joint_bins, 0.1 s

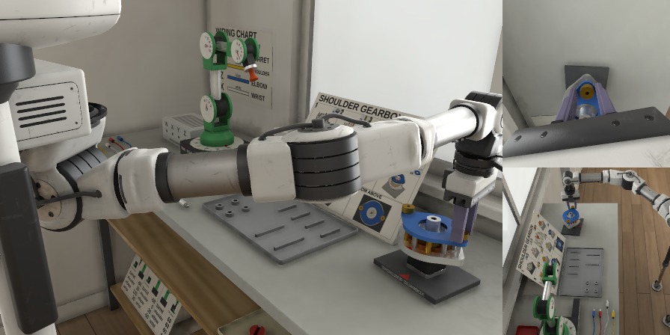R joints 62 100 -95 56 -79 91 85, 793 -370 130, 0 1 -100, -100 2 0, 33. Torso joints 581. Base. Camera -10 -605 538, 67 65 -36, 69 -72 0

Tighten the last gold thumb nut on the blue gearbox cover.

128 127 129 128 126 129 83 78 128 128 128 128
